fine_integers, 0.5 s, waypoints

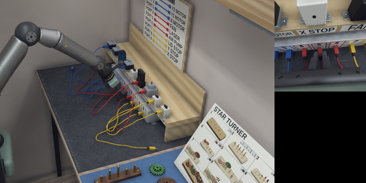R 197 -667 42, 5 -58 -81, -100 -8 0, 12. Camera -1267 -195 1025, 79 -30 -54, -33 -94 4
19656,-66731,4166,19416,-18012,6332,1152

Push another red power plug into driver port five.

19732,-67679,4179,19324,-17932,6477,0
